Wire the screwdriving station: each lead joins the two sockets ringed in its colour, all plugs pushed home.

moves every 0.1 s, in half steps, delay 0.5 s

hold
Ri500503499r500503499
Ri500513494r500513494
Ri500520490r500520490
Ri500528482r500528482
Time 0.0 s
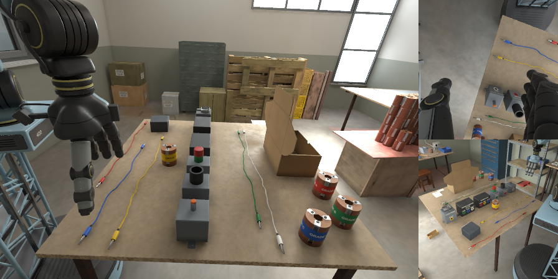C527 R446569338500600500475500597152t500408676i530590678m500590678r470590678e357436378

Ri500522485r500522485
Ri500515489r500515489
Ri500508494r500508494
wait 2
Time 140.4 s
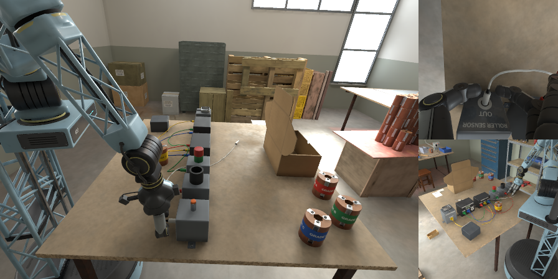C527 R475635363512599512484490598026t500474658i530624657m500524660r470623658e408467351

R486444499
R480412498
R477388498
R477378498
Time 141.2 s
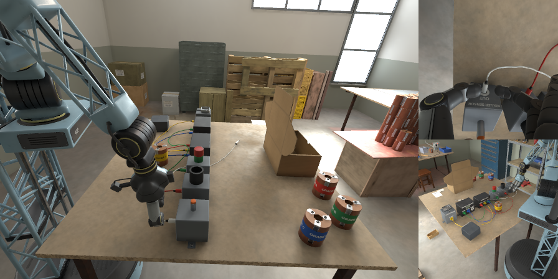C527 R470617362512599511483491598024t500475658i530625657m500523660r470625657e393455355

R499382527
R516396554
R539430582501498502500
R555464602501494502500
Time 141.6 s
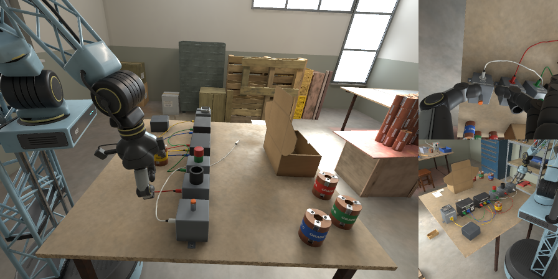C527 R466590362512599511484491598024t500475658i530625657m500523660r470625657e375441366

R565488610500490503500
R567496610498488501500
R566498609500486500500
R563500608500484500500
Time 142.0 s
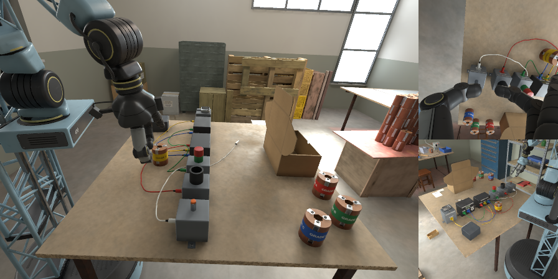C527 R468569373512599511483491598024t500475658i530625657m500523660r470625657e368433382

R564500606500484500500
R564500606498484501500
R563500608498484501500
R565500610498482501500
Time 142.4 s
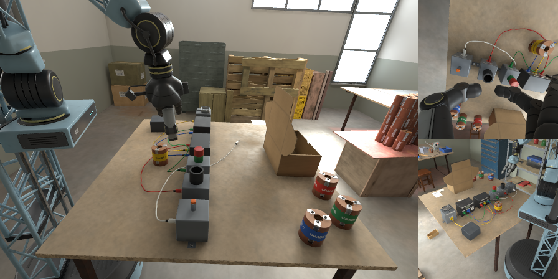C527 R482568396510599511475492597024t500475658i530625657m500523660r470625657e379434385

R566498612497480500500
R567498610497480500500
R566500612497480500500
R566500612498480501500
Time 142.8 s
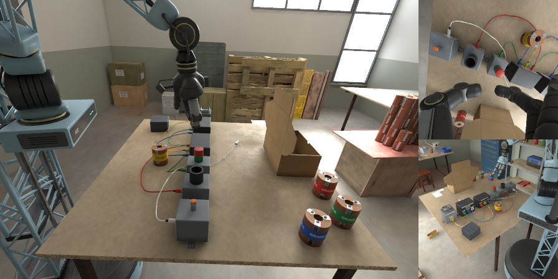C527 R495568419507599511464492593024t500475658i530625657m500523660r470625657e394439386

R566500612497480500500
R566500612499480498500e584552539
R564500613499478498500
R566500612497478500500
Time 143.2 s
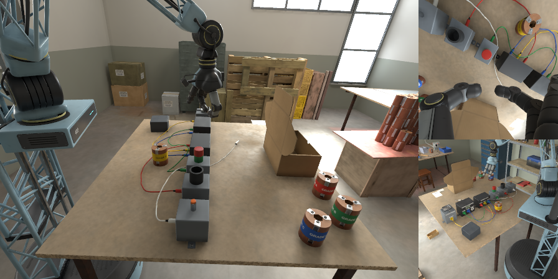C527 R509568442504599509451494587024t500475658i530625657m500523660r470625657e413446391

R566500612497480500500
R566500614496480498500
R566500612496480498500
R566502612497480497500
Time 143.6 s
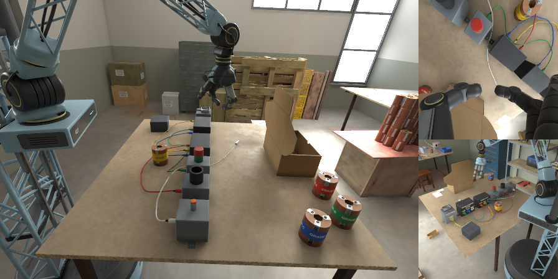C527 R522568466502600508438495579024t500475658i530625657m500523660r470625657e431457400

R563514608499480498500
R560532604497480497500
R547568583497480497500
R533600556497482497500
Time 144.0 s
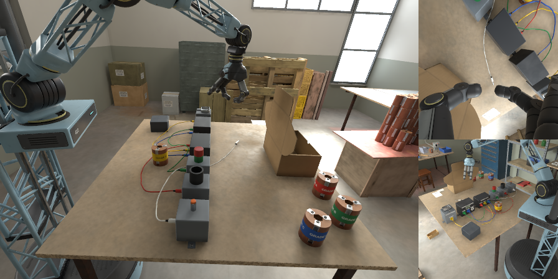C527 R536567490500600505427496568024t500475658i530625657m500523660r470625657e447471417

R518618524497482497500e533568525
R507626505497484497500e528560503
R500630500499484498500
R500630497499484498500
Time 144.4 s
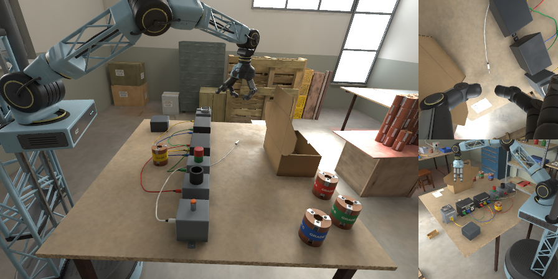C527 R548575511499600503418497557024t500475658i530625657m500523660r470625657e459488437

R500628497499486498500
R499626498499488498500
R499614498499492498500
R499596498e515554503
